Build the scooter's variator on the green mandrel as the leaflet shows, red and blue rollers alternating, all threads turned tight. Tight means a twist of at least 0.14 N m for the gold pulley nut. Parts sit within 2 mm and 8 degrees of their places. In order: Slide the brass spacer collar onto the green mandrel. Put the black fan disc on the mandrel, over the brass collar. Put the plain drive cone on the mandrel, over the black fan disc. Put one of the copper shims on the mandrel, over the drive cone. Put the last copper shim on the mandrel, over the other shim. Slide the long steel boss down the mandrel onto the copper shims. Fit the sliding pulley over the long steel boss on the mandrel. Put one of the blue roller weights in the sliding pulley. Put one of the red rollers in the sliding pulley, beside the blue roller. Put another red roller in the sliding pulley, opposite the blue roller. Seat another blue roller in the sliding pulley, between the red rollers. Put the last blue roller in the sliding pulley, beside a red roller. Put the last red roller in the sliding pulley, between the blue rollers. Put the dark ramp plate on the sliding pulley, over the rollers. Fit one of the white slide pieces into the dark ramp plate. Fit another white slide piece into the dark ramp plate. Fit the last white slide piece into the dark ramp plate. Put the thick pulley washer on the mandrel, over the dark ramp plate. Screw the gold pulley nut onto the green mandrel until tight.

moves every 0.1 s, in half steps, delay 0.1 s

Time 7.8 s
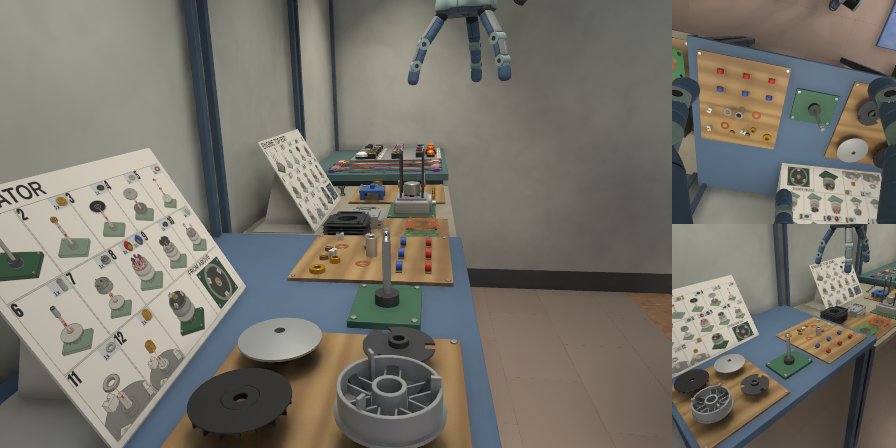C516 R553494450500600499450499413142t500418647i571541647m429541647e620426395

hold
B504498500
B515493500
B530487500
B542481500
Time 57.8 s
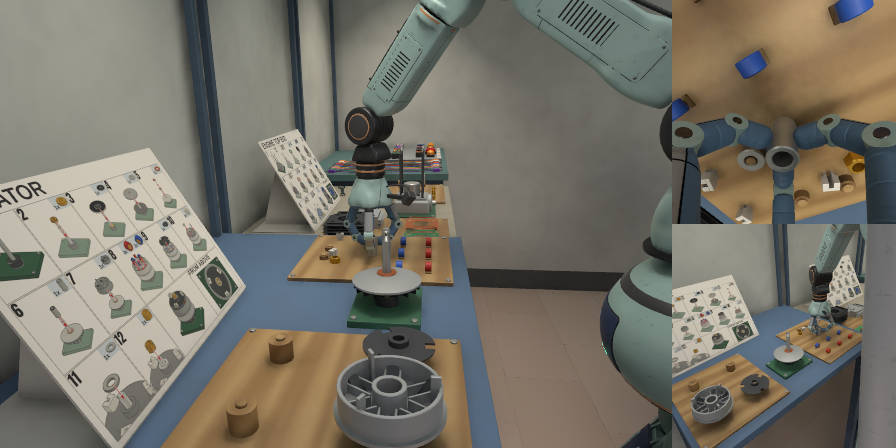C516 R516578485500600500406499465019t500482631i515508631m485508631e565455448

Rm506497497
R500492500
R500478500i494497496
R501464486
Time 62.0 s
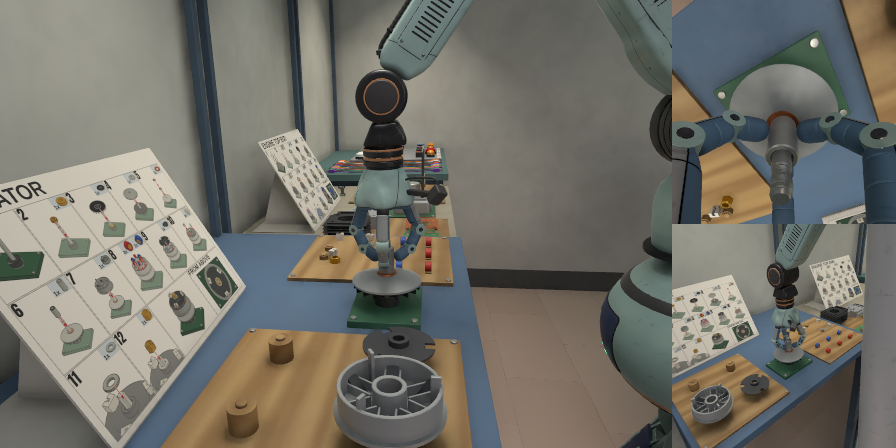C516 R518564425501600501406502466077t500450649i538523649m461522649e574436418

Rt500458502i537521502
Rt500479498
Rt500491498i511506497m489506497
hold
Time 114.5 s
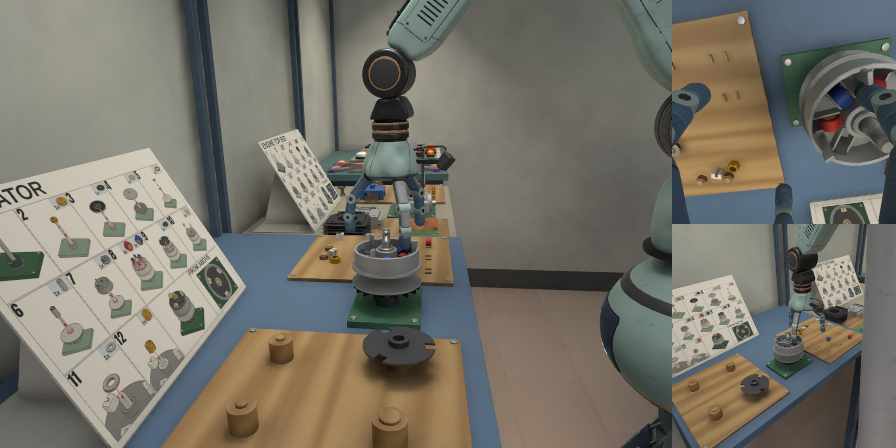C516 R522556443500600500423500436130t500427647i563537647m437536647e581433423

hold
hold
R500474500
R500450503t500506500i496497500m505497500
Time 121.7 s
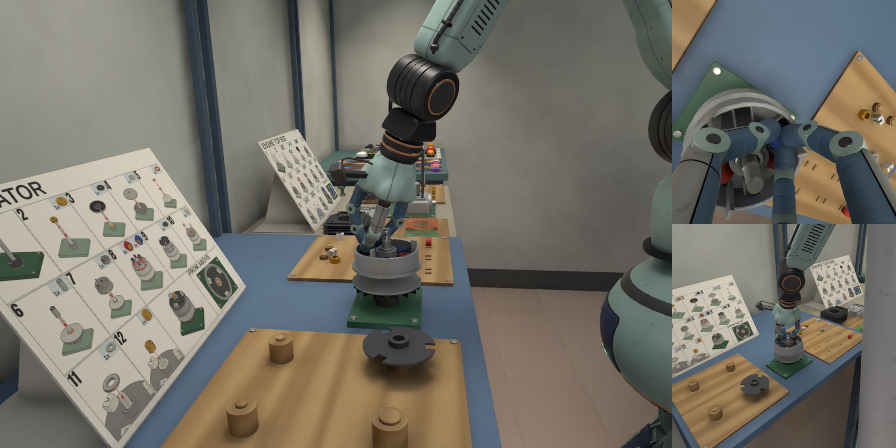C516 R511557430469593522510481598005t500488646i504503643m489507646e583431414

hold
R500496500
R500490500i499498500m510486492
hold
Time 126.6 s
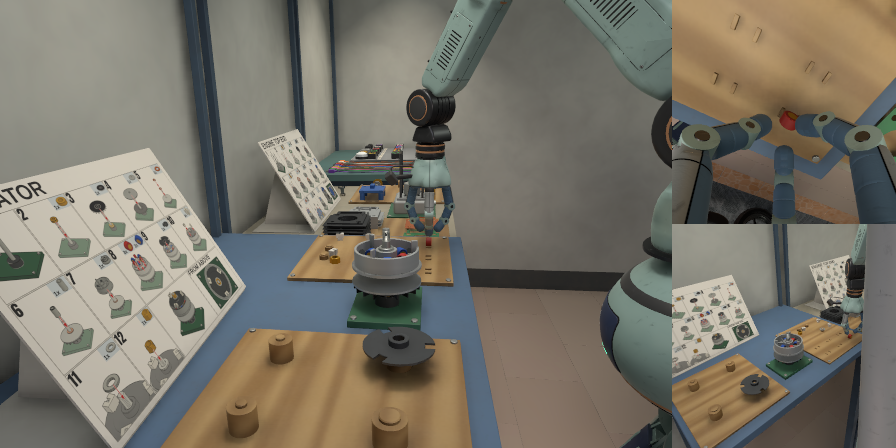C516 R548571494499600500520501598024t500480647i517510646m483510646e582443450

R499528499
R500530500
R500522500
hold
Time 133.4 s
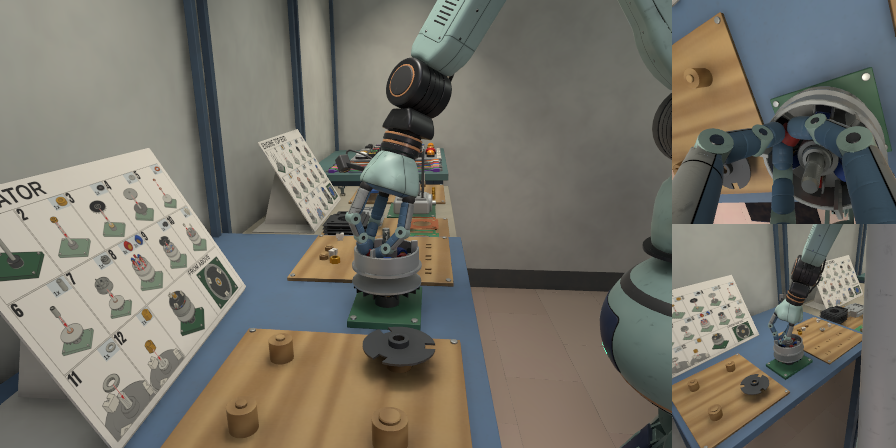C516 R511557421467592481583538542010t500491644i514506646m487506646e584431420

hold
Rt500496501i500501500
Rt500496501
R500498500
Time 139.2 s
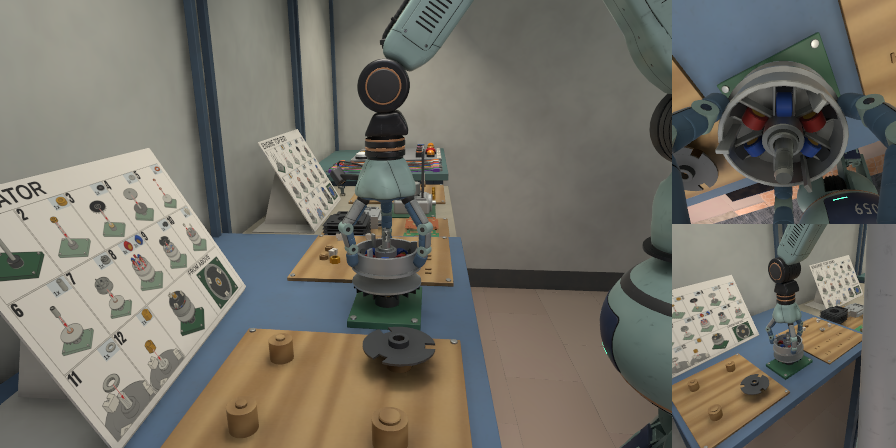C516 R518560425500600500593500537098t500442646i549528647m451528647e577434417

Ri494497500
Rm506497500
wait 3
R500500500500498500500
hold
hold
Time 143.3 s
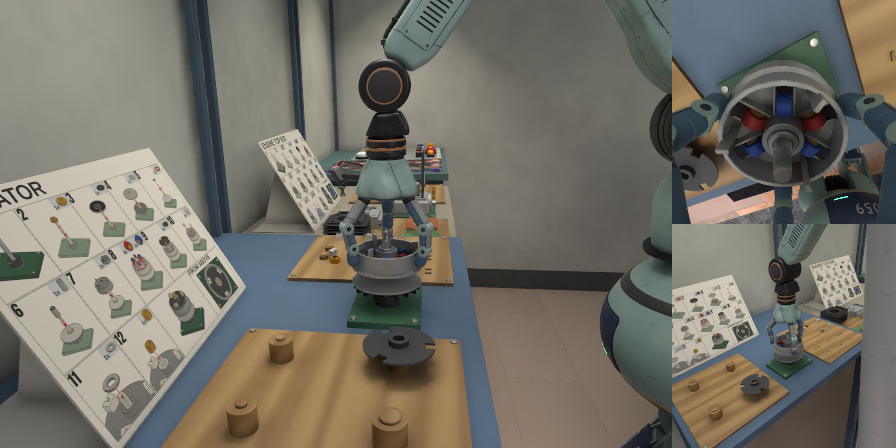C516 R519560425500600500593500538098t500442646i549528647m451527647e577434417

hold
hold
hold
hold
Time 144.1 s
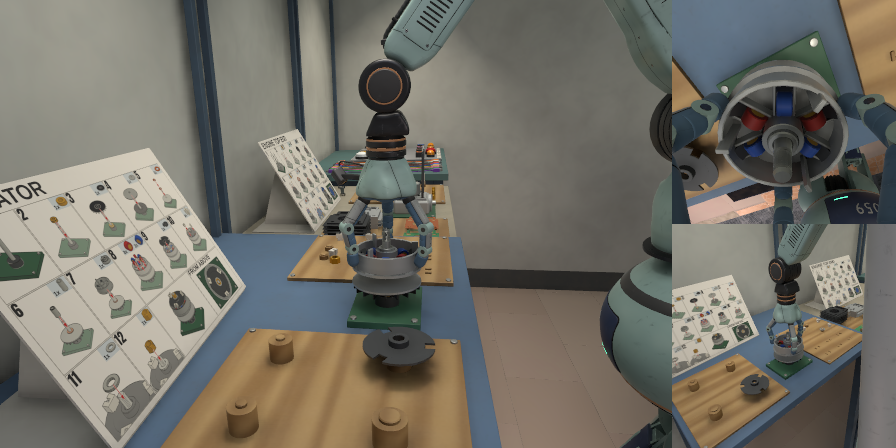C516 R519560425500600500593500538098t500442646i549528647m451527647e577434417

hold
hold
hold
hold
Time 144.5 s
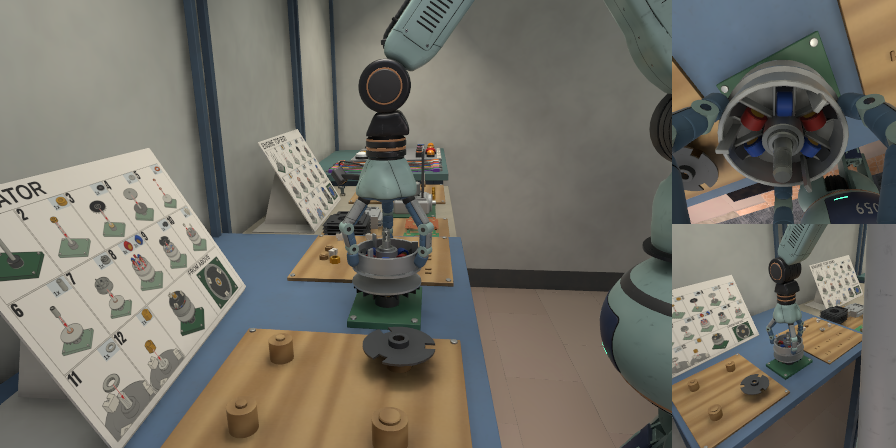C516 R519560425500600500593500538098t500442646i549528647m451527647e577434417

hold
Ri494496500
hold
hold
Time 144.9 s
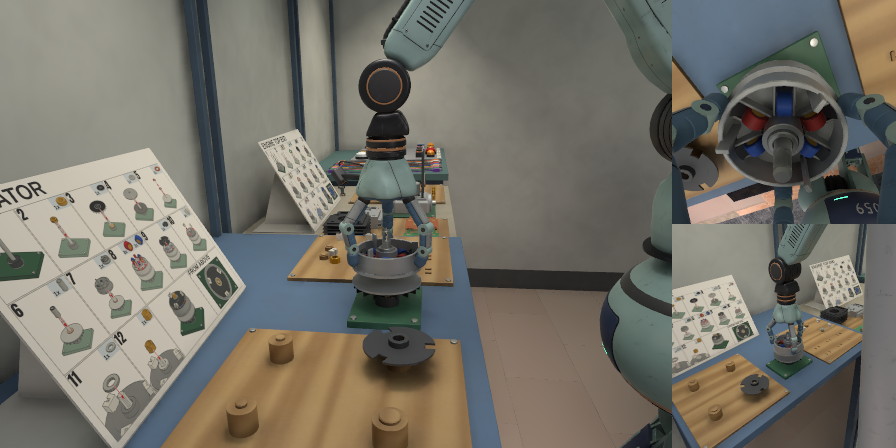C516 R519560425500600500593500538098t500442646i550528647m451527647e577434417

hold
hold
hold
hold
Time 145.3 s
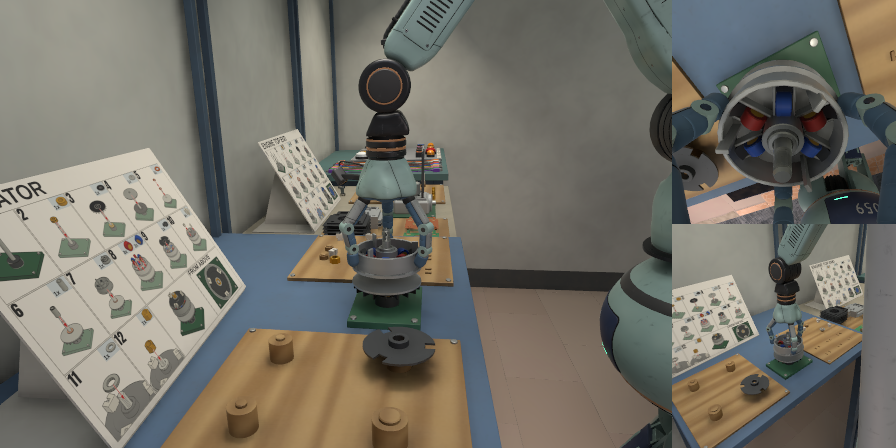C516 R519560425500600500593500538098t500442646i550528647m451528647e577434417

hold
hold
hold
hold
hold
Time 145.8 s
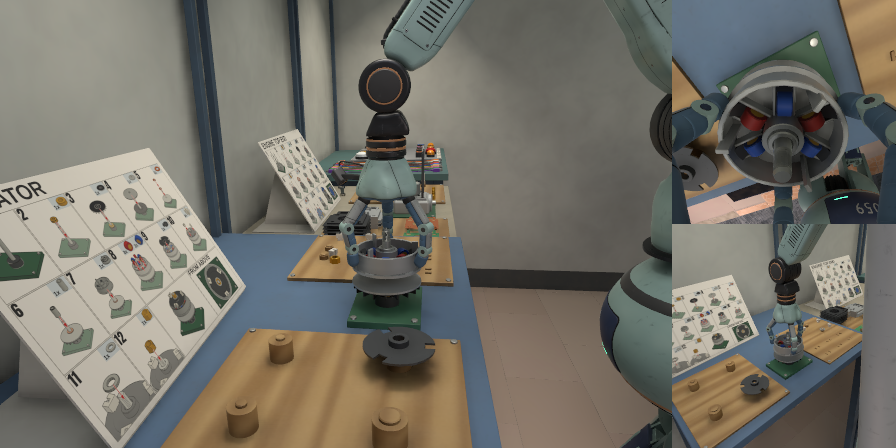C516 R519560425500600500593500538098t500442646i550528647m451528647e577434417

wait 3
Rt500502500i497498500m503498500
Rt500501500i499500500m501500500
Rt500498500i502501500m498501500
Rt500496500i503502500m496502500
Rt500492500i507504500m493504500
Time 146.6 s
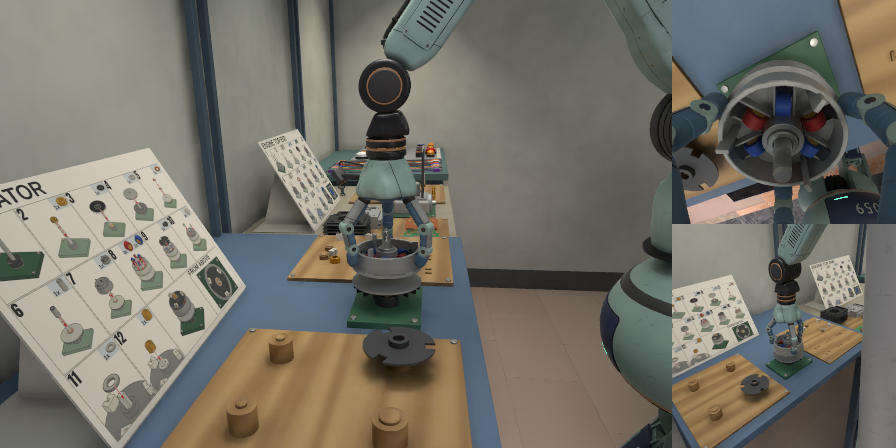C516 R519560425500600500593500538102t500440646i551529647m449529647e577434417

Rt500494500i505504500m494504500
Rt500497500
Rm499501500
Rt500501500
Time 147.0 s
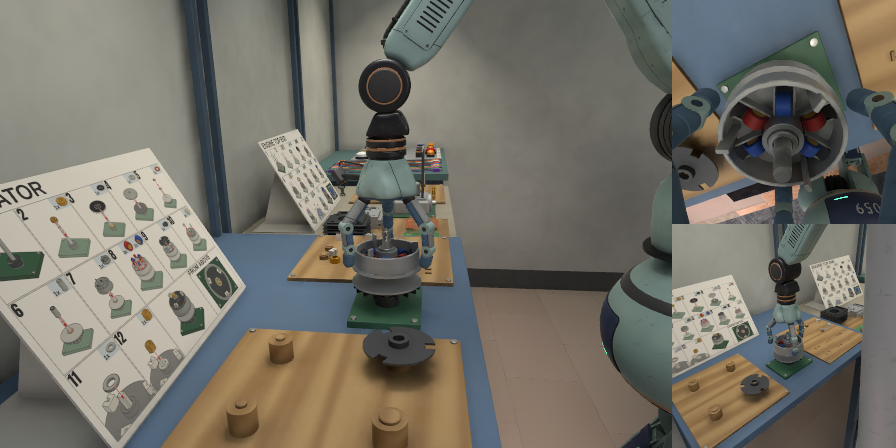C516 R519560425500600500593500538114t500435646i556532647m444532647e577434417

hold
R500490500
R500470500
R500456500
R500452500
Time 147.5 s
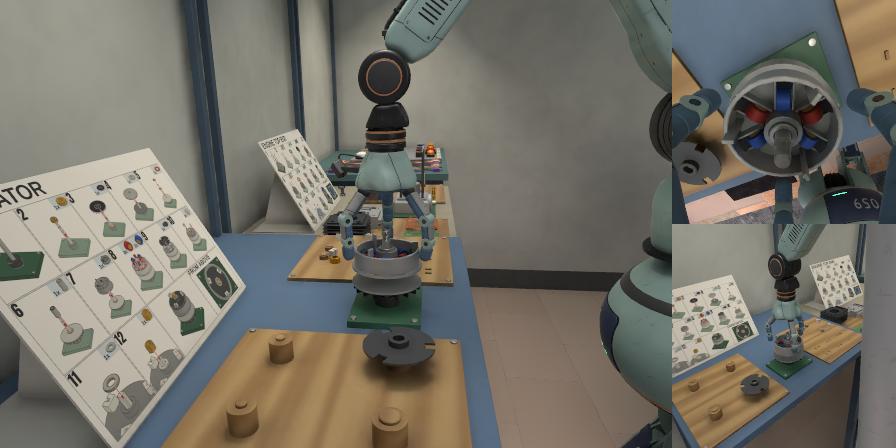C516 R519555425500600500593500538114t500435646i556532647m444532647e581432417

R500460500
R500480500
hold
hold
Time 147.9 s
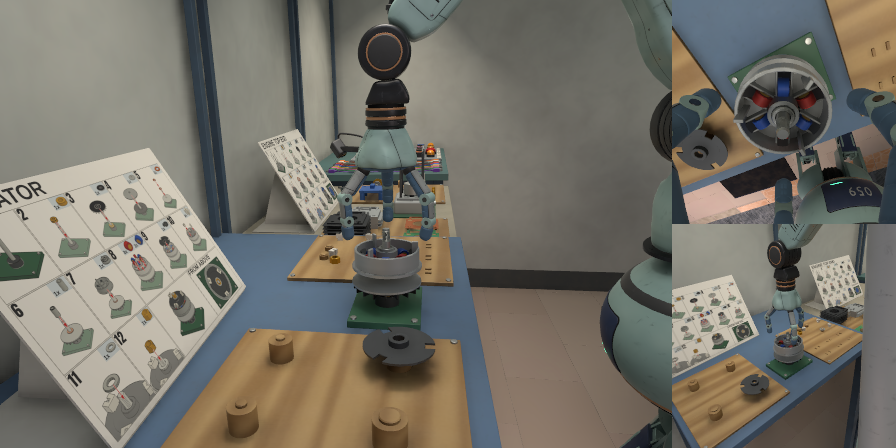C516 R519550425500600500593500538114t500435646i556532647m444532647e584431416

hold
Rt500499500
Rt500495501i504502501m496503501
Rt500489501i509505501m491506501
Rt500486500i512507500m488507500
Rt500491500i510506499m490506499
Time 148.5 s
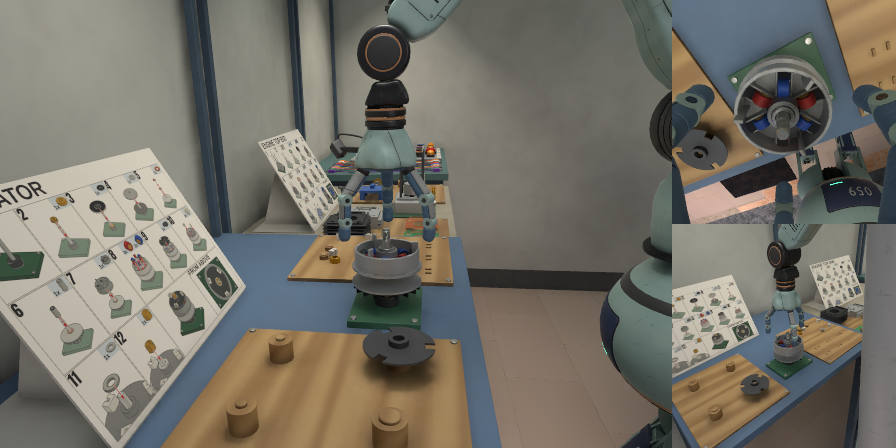C516 R519550425500600500593500538135t500424647i565537647m435538647e584431416

Rt500494499
hold
hold
hold
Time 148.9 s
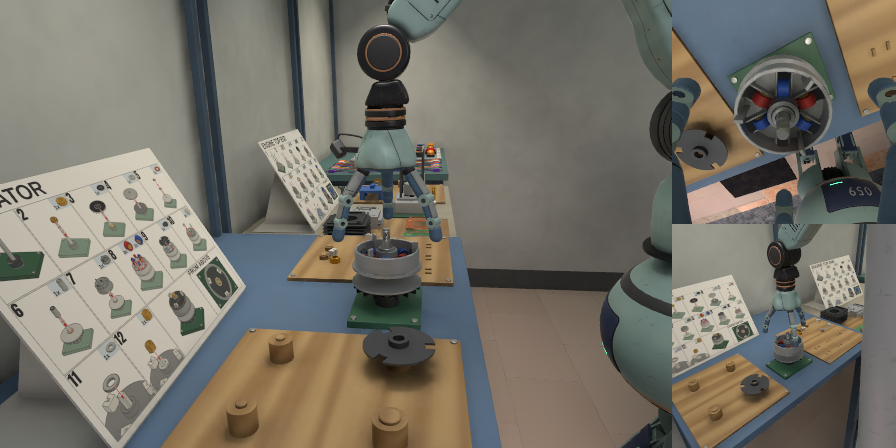C516 R519550425500600500593500538142t500418646i571541646m429541646e584431416

R499480493500496500500
R499464484500490500500t500506500i494497500m506497500
R500470467501480501500t500513500i489494500m511494500
R499484452500472500500t500513500i490494500m510494500
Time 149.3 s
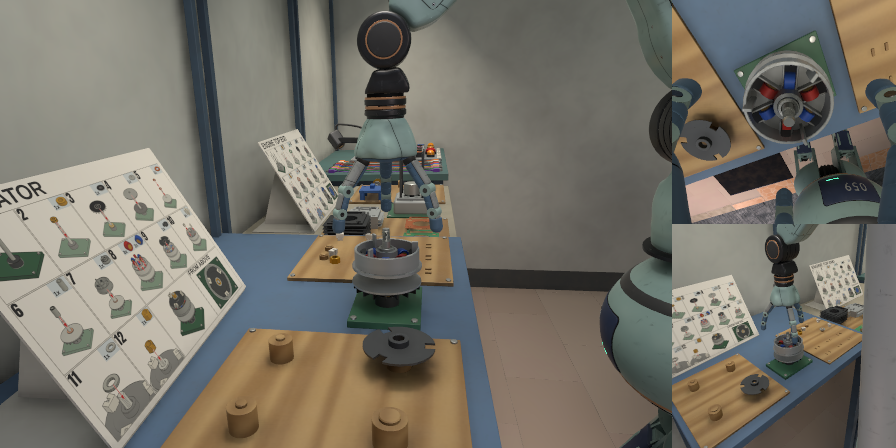C516 R519544422500600500589500545134t500425647i565538647m435538647e587429414

R498496445500468500500t500509500i490494500m510494500
R497502443500466500500t500506500i490494500m510494500
R497506443500466500500t500504500i490494500m510494500
R498508445499466499500t500505500i490494500m510494500
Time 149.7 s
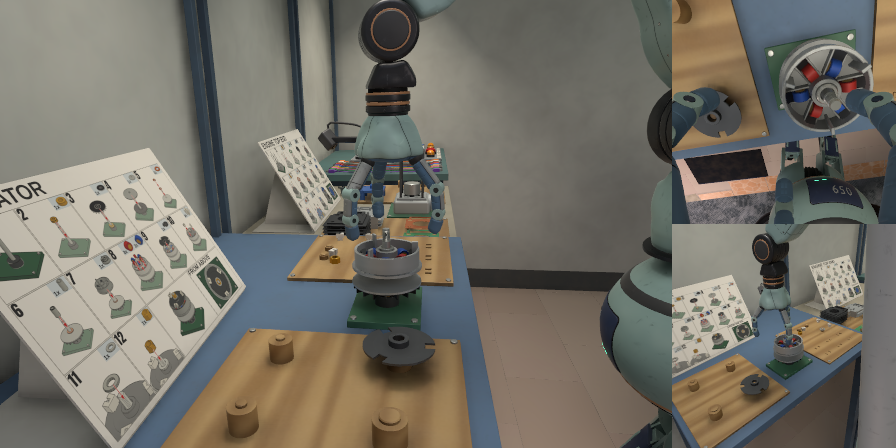C516 R518545408500600500573500569105t500436647i551529647m449530647e587429411

R499512446499466499500t500506500i490494500m510494500
R498518448499466501500t500508500i490494500m510494500
R498526450499466501500t500509500i490494497m510494498
R500534456500466500500t500509500i490494493m510494493
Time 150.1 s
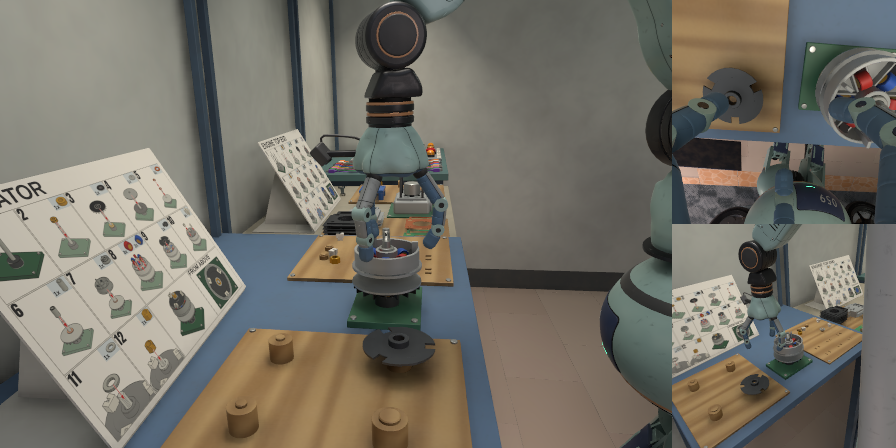C516 R518548398500600500555500583083t500444647i540523646m460523646e583430408

R500538459500466500500t500509500i490494489m510494489
R499540460497468500500t500508500i489494489m511494488
R499542463497468500500t500512493i496498494m504498494
R499544463500466500500t500512490i497498496m504498496
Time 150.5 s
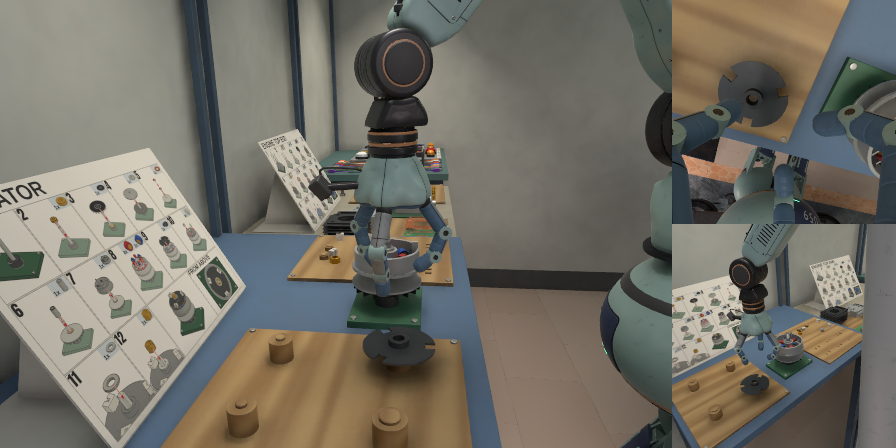C516 R517557389500600500532500595056t500456645i527516634m472516634e577434404

R500544465500466500500t500512488i498499499m503498499
R500544467500466500500t500509494i500500499m501500500
R500544476499468501500t500502501i496498498m504498498
R501540483499474501500t500499501i499499500m501499500
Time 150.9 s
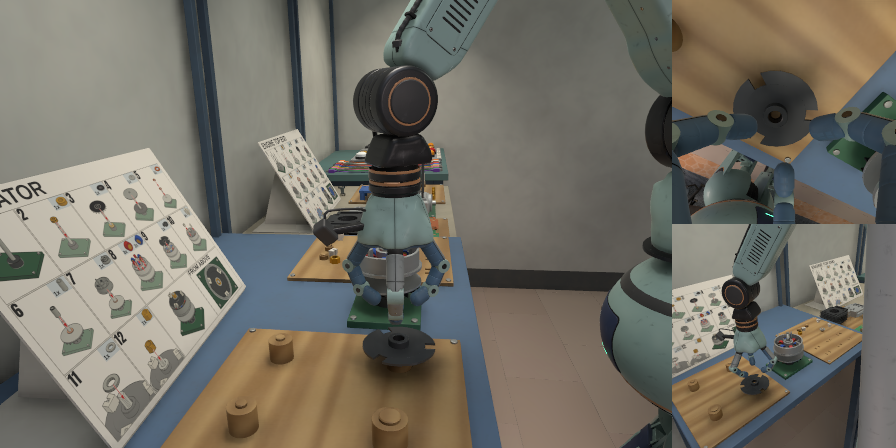C516 R517568382500600500504500600044t500468637i525515632m475515632e570438400

R500522492500484500500t500501497
Rt500503496
R500500500t500501498i497499499m502499499
Rt500502499i499500500m500500499
R500502500t500500499i497499499m502499499
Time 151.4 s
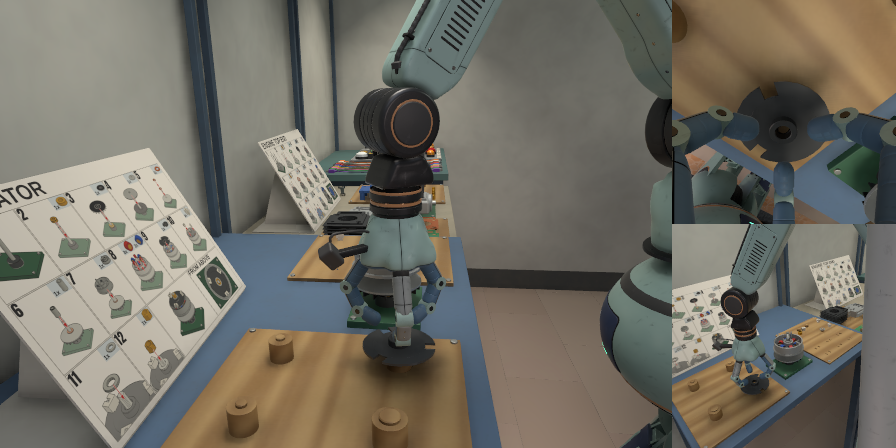C516 R517570381500600500500500600041t500470633i524514632m476514632e568440399

R503514500t500505498i495497498m505497498
R506526500t500501500i501501500m499501500
R504526502
R501520501m496502501
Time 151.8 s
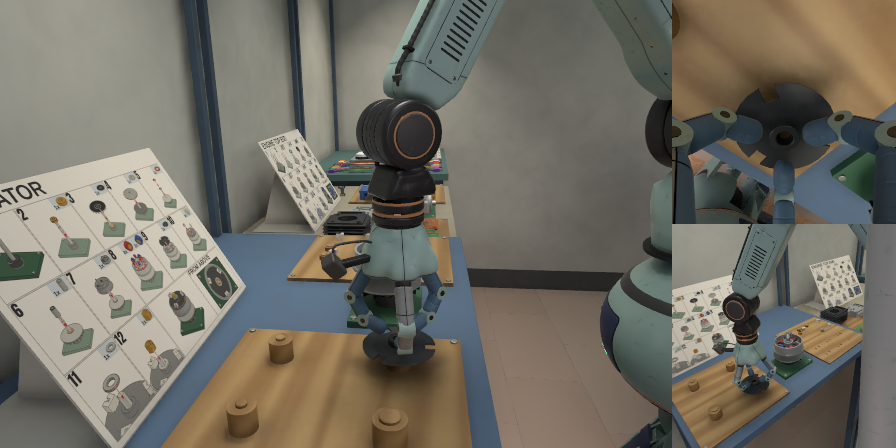C516 R518574381500600500500500600039t500472632i523514632m477514632e565442398

Ri502501501m498501501
hold
R500500500t500507500i495497500m505497500
Rt500513500i490494500m510494500
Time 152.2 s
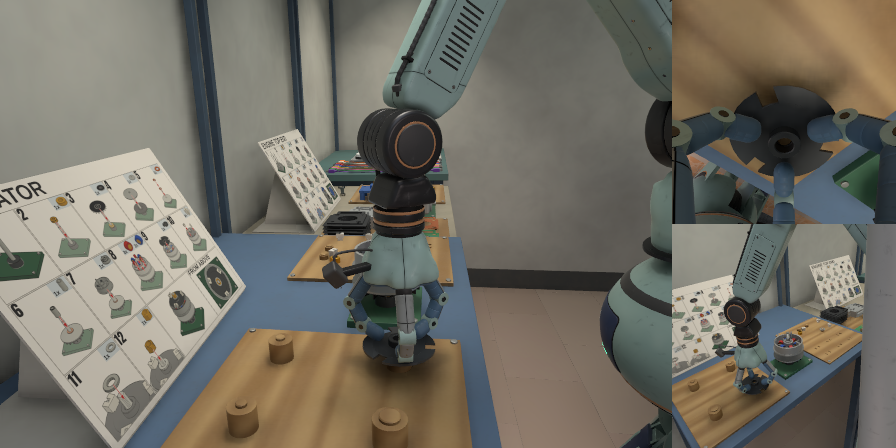C516 R518575381500600500500500600039t500473633i524514633m476514632e565442398

Rt500512500i490494500m510494500
Rt500503500i496497500m505497500
Rt500497499i499499498m501499498
Rt500500497i496497496m504498496
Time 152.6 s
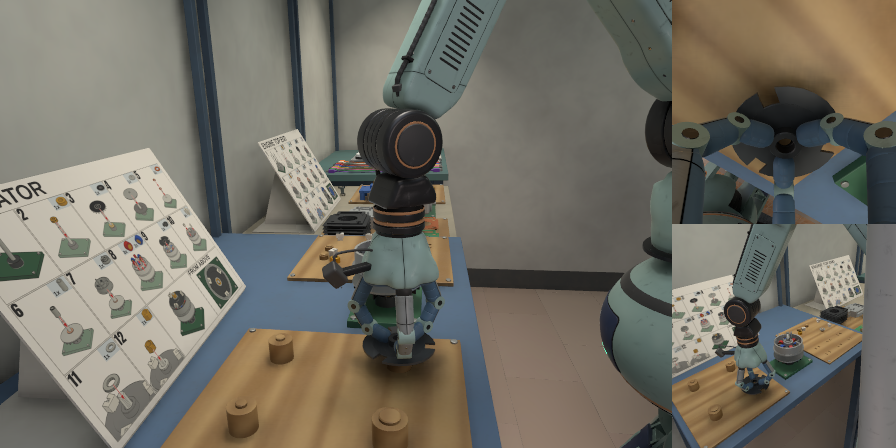C516 R518575381500600500500500600023t500481633i517510633m483509633e565442398

Rt500503496i493496494m507496494
Rm506497496
R500496500t500506498i492496496m507496497
R500486500m507497497
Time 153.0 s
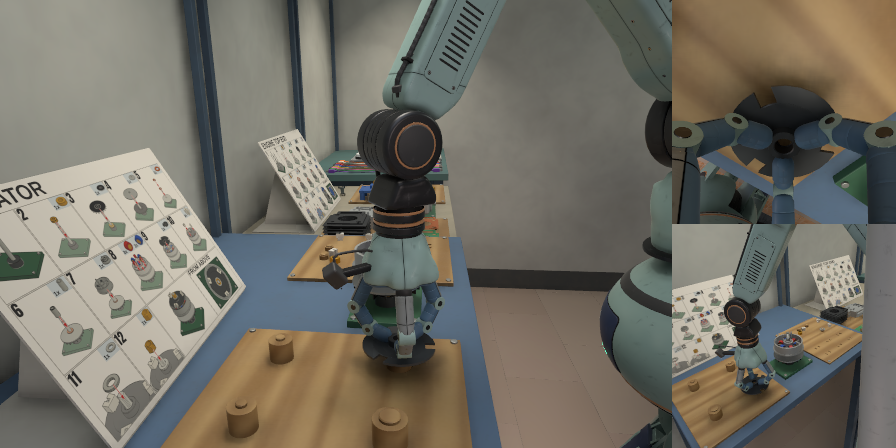C516 R518575381500600500500500600020t500482631i516509631m484508631e565442398

R500474503t500505498
R499456517
R498440537500498500500
R501434554
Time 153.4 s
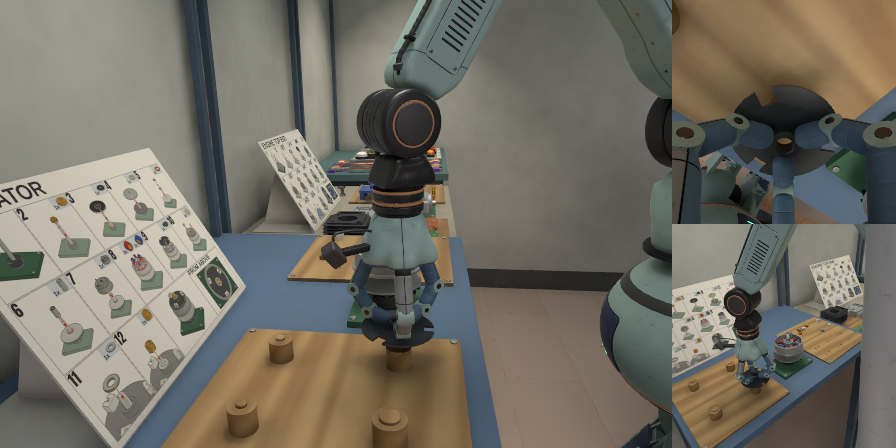C516 R518566385500600500499500600020t500482632i516509632m485508631e571437401

R500434562500498500500
R500436568500496500500
R500442574
R501454581501496499500
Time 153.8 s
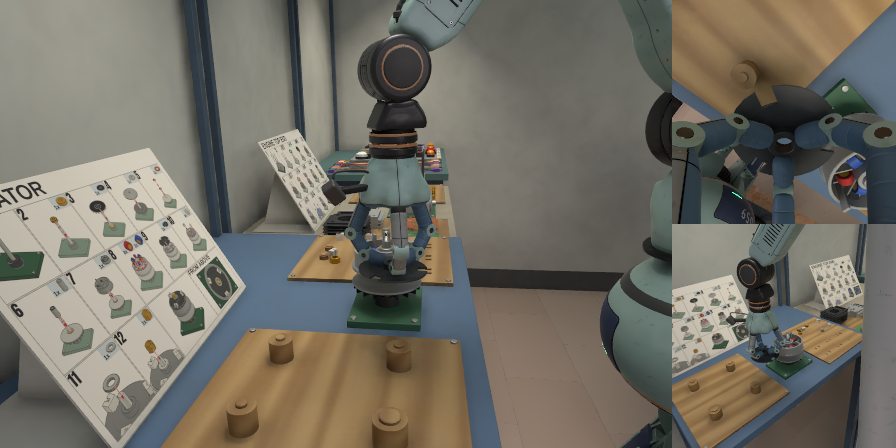C516 R518553400499600499497501600020t500482632i516509632m485508631e581431408

R501466586
R501478589501498499500
R499488588501496499500
R500494568
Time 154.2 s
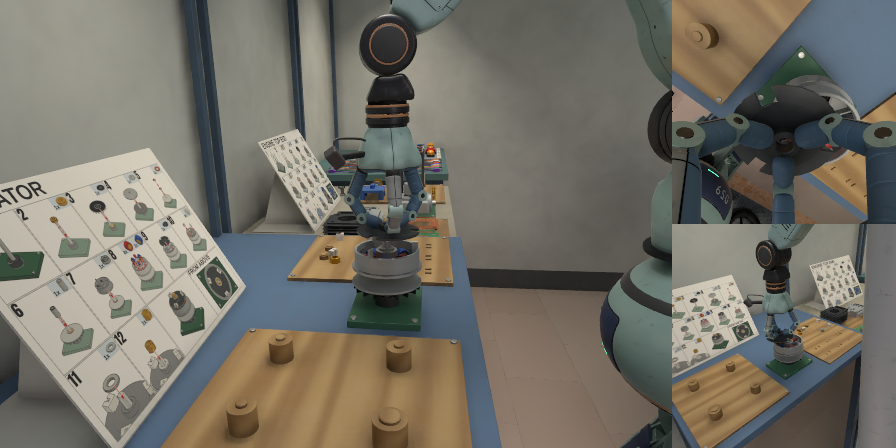C516 R518548419500600499494501600020t500482632i516509632m485508631e585430414

R501496548
R500498524
hold
hold
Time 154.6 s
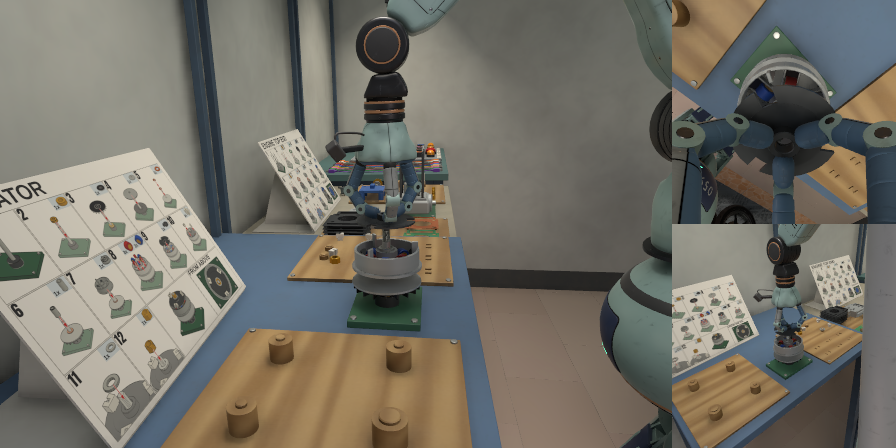C516 R519547425500600499494501600020t500482632i516509632m485508631e585430416

hold
R500506500503504497500
R500514500506508495500
R499526499503506494500
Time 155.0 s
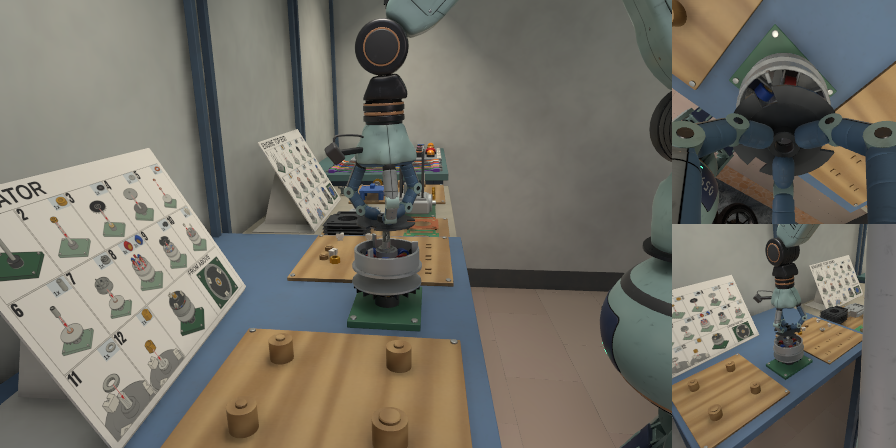C516 R519549425502600502497498600020t500482632i516509632m485508631e583431416

R499532499
R500528500
R501522501
R501518501
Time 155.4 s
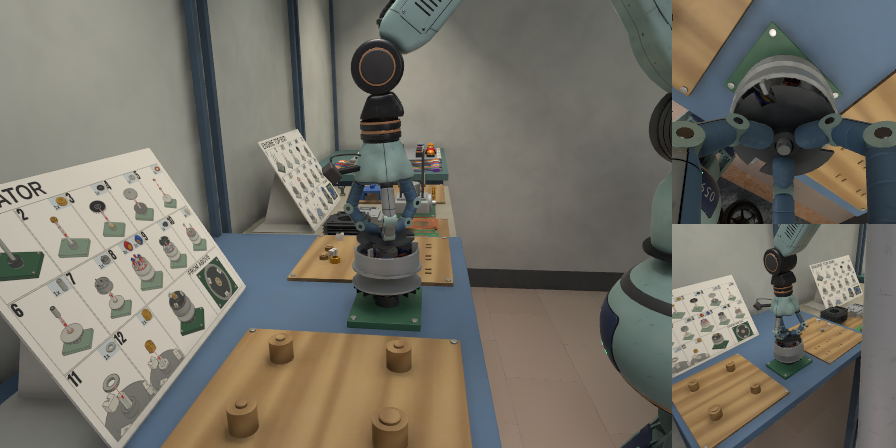C516 R518555425504600502498498600020t500482632i516509632m485508631e579433416

R500516500t500503498i494496497m506498497
Rt500501499i498499499m502499499
Rt500499500i501501500m499500500
Rt500497500i503502500m497502500
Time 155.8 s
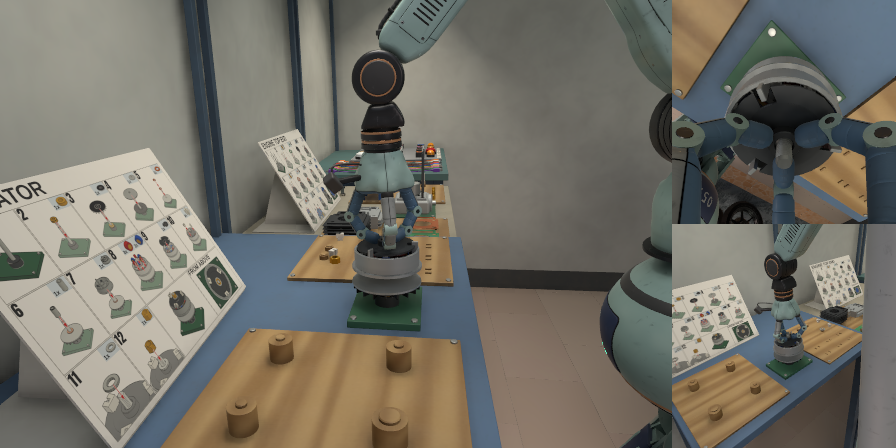C516 R519557425504600502498498600022t500481632i517509632m484509632e577434417

Rt500495500i504502500m496503500
Rt500492500i507504500m493505500
Rm494504501
Rt500496501
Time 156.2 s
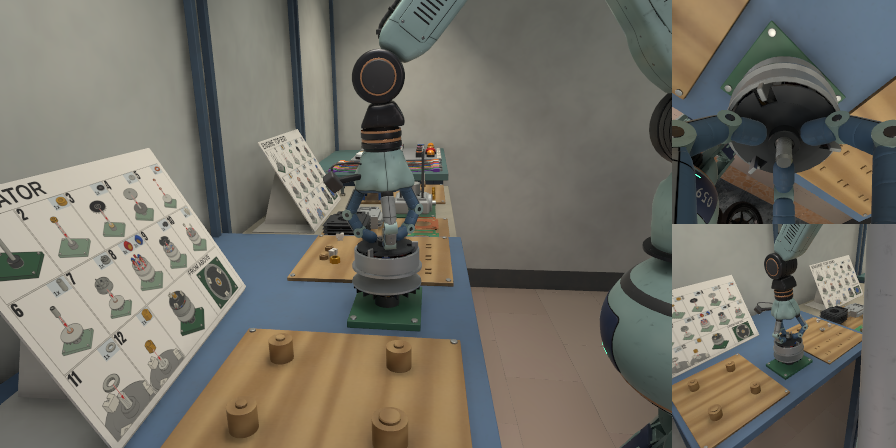C516 R518557425504600502498498600036t500474632i523513632m478513632e578434417

hold
hold
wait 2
R500490500
R500476500
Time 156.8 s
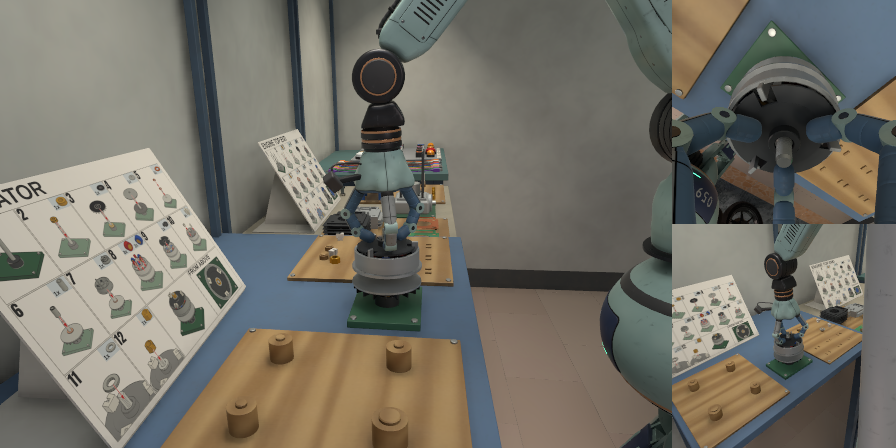C516 R518556425504600502498498600040t500472633i524514632m476514632e578434417

R500468500
R500468500
R500480500
hold
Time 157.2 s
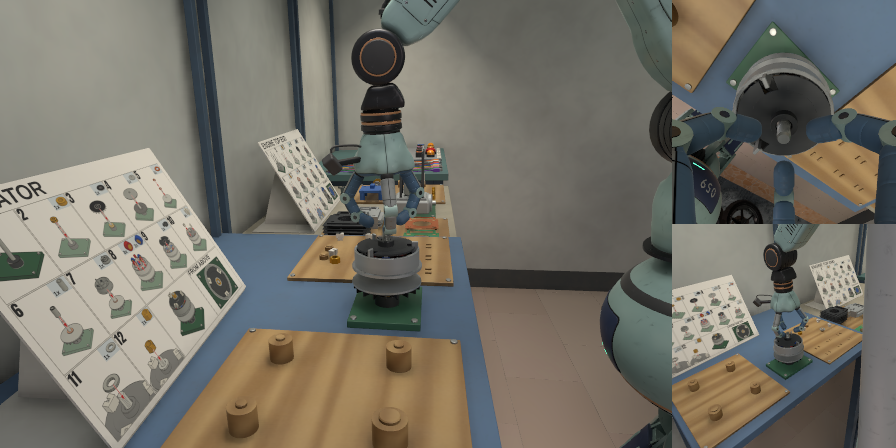C516 R519550425503600502498498600040t500472633i524514632m476514632e582432416

hold
Ri500500501m499500501
Rt500494505i505503506m494503506
Rt500479513i520512514m480512514
Rt500464514i531518514m468518514
Rt500455508i536521508m464521508
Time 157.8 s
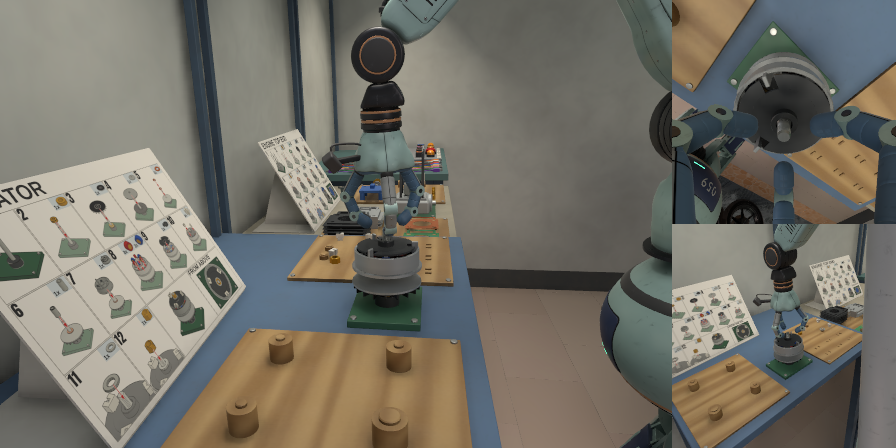C516 R518550425504600502498498600082t500451646i542524646m458524646e582432416

Rt500469502
Rt500482498i517510498m484510498
hold
hold
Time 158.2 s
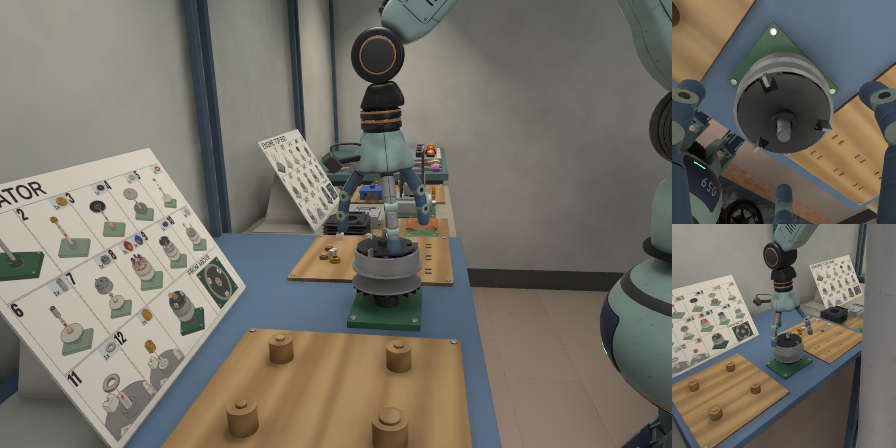C516 R518550425504600502498498600142t500419647i569540647m432540647e582432416

R498480507500502500500
R494462517499504501500t500506500i495497500m505497500
R487468533494508505500t500513500i490494500m510494500
R482486549490512507500t500512500i490494500m510494500
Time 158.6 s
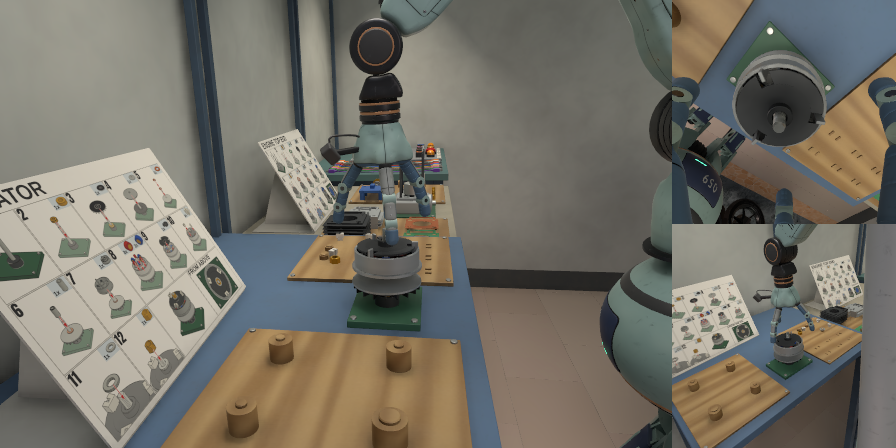C516 R517545429502600500501500600135t500425647i565538647m435538647e584430417

R479498557488514505500t500509499i491495499m509495499
R478502559488514505500t500506500i491495500m509495500
R479504557490514507500t500505500i490494500m509494500
R481508556490514507500t500505500i490494500m510494500
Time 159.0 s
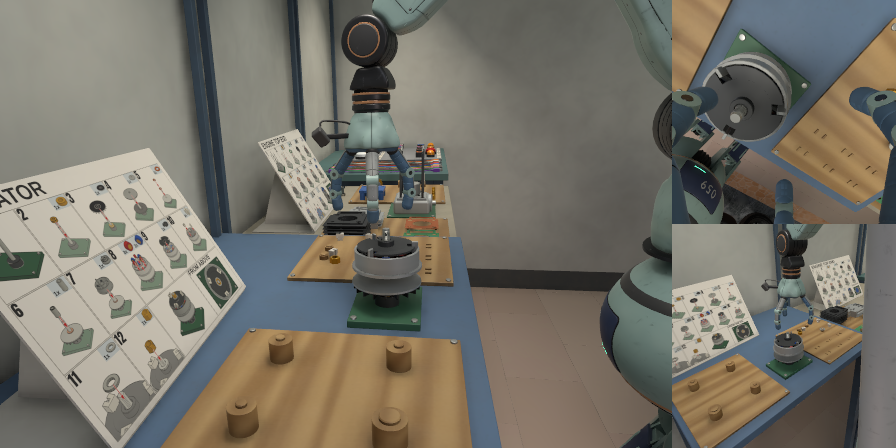C516 R513544440498600492510509599113t500434647i555532647m445532647e581433423

R481514556488514508500t500507500i490494500m510494500
R479520554487514507500t500508500i490494500m510494500
R481524553488514505500t500508500i490494500m510494500
R482528549488514505500t500508500i490494500m510494500
